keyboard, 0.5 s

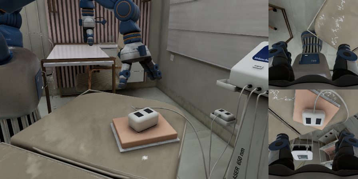R 23 176 594, 21 95 -23, 79 -3 61, 115, tips 0 -71 116, 15 71 117, -15 70 117. L -228 93 976, 0 100 0, 30 0 -95, 115, tips 0 72 116, 15 -71 117, -15 -71 117. Camera 1061, 1 34 94, 100 -3 0

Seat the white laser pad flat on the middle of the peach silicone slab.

esc
